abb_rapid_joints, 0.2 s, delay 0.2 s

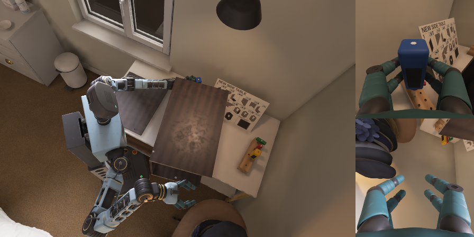R joints 84 127 -32 130 99 -75 -58, 332 -473 1420, 81 -29 -50, 34 94 0, 40, tips 18 -28 131, 19 28 131, -19 29 131, -19 -28 131. L joints 31 26 -30 58 -12 -6 139, 729 293 959, 96 -7 -26, -8 -100 -1, 34, tips 18 24 130, 19 -27 131, -19 -26 131, -19 24 129. Torso joints 811. Base. Camera 171 -523 2448, 20 36 -91, 95 -32 8
T_ROB_R: MoveAbsJ [84.4,127.4,-32.0,129.6,99.2,-74.6,-58.1], vmax, fine, tool0;
T_ROB_R: g_MoveTo 40.3;
T_ROB_R: Set_thumb [18.3,-28.1,130.7];
T_ROB_R: Set_index [18.6,28.3,131.3];
T_ROB_R: Set_middle [-18.6,28.5,131.0];
T_ROB_R: Set_ring [-18.6,-27.9,131.1];
T_ROB_L: MoveAbsJ [31.0,25.5,-30.0,58.4,-12.3,-6.4,138.6], vmax, fine, tool0;
T_ROB_L: g_MoveTo 34.3;
T_ROB_L: Set_thumb [18.5,23.6,129.6];
T_ROB_L: Set_index [18.6,-26.9,130.7];
T_ROB_L: Set_middle [-18.6,-26.3,131.1];
T_ROB_L: Set_ring [-18.6,24.2,129.4];
Set_torso [810.8];
Set_base [0.0,0.0,0.0];

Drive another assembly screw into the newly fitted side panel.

T_ROB_R: MoveAbsJ [84.5,127.5,-32.1,129.6,99.3,-74.6,-58.2], vmax, fine, tool0;
T_ROB_R: g_MoveTo 40.6;
T_ROB_R: Set_thumb [18.2,-29.0,130.7];
T_ROB_R: Set_index [18.6,28.2,131.4];
T_ROB_R: Set_middle [-18.6,29.0,130.9];
T_ROB_R: Set_ring [-18.6,-28.2,131.2];
T_ROB_L: MoveAbsJ [32.1,30.3,-34.1,65.2,-7.2,-11.5,139.2], vmax, fine, tool0;
T_ROB_L: g_MoveTo 19.6;
T_ROB_L: Set_thumb [18.5,-11.4,112.6];
T_ROB_L: Set_index [19.6,28.0,86.8];
T_ROB_L: Set_middle [-17.6,28.6,86.1];
T_ROB_L: Set_ring [-17.6,-27.9,90.3];
